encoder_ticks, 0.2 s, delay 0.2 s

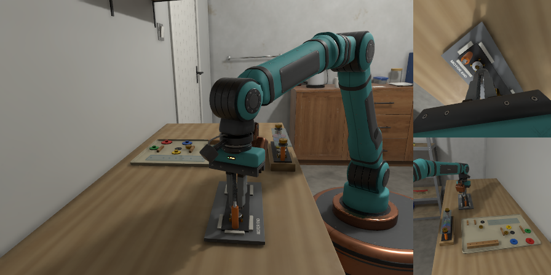R joints -36 26 77 0 77 164, 749 499 851, 0 0 -100, 79 -61 1, 10. Camera 871 1058 1160, -10 -96 -27, -99 12 -5
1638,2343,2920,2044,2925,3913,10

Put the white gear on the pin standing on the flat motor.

1638,2345,2923,2044,2920,3913,0
